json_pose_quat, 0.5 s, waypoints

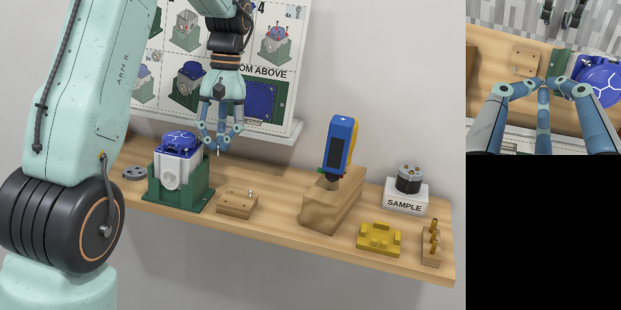R 406 -51 135, -23 -5 -97, 27 96 -12, 7, tips 0 -12 146, 10 7 147, -8 5 145. Base. Camera -482 -350 591, 85 26 -46, 32 -95 6
{"arm": {"position": [0.406, -0.051, 0.135], "rotation": [0.112, -0.144, -0.982, 0.043], "gripper": 0.007, "thumb": [0.000, -0.012, 0.146], "index": [0.010, 0.007, 0.147], "middle": [-0.008, 0.005, 0.145]}, "base": [0.000, 0.000, 0.000]}

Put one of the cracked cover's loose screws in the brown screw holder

{"arm": {"position": [0.423, -0.086, 0.060], "rotation": [0.109, -0.257, -0.960, 0.030], "gripper": 0.003, "thumb": [0.000, -0.010, 0.146], "index": [0.008, 0.004, 0.145]}}
